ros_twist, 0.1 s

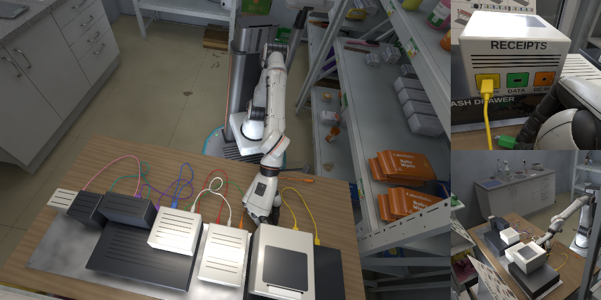R 680 -174 22, 37 28 -89, 60 -80 -1, 0, tips 21 54 176, 23 75 178, 9 62 98, -14 58 87, -30 57 79. Base. Camera 854 -434 810, -54 18 -82, 24 97 5

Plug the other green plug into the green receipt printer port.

twist: {linear: {x: -0.055, y: -0.007, z: 0.037}, angular: {x: 0.00, y: 0.00, z: 0.00}}
gripper: {position: 0.000}
thumb: {thumb_x: 0.000, thumb_y: 0.000, thumb_z: 0.000}
index: {index_x: 0.000, index_y: 0.000, index_z: 0.000}
middle: {middle_x: 0.000, middle_y: 0.002, middle_z: -0.014}
ring: {ring_x: 0.000, ring_y: 0.000, ring_z: 0.000}
little: {little_x: 0.000, little_y: 0.000, little_z: 0.000}
cmd_vel: {linear: {x: 0.000, y: 0.000}, angular: {z: 0.00}}
